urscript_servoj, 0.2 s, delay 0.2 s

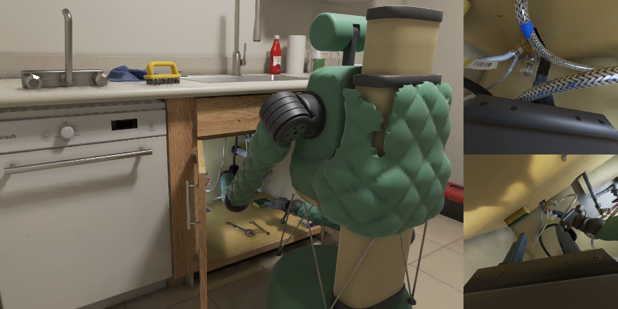R joints -13 12 -14 105 -30 -18 60, 667 -193 96, 96 8 -26, 1 94 33, 58. L joints 37 -3 -33 52 31 -39 -11, 982 -118 84, 57 -47 -68, 56 82 -10, 0. Torso joints 283. Base. Camera -735 932 906, 82 -50 -28, -52 -85 1
servoj([-0.2292, 0.2043, -0.2419, 1.8318, -0.5315, -0.3141, 1.0442]) # right
rq_move(120) # right
servoj([0.6413, -0.0479, -0.5763, 0.9022, 0.5441, -0.6818, -0.1999]) # left
rq_move(255) # left
set_torso([0.283])
set_base([0.000, 0.000, 0.0000])

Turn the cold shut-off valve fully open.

servoj([0.6434, -0.0486, -0.5757, 0.8978, 0.5472, -0.6832, -0.2008]) # left
set_base([0.000, 0.000, 0.0003])
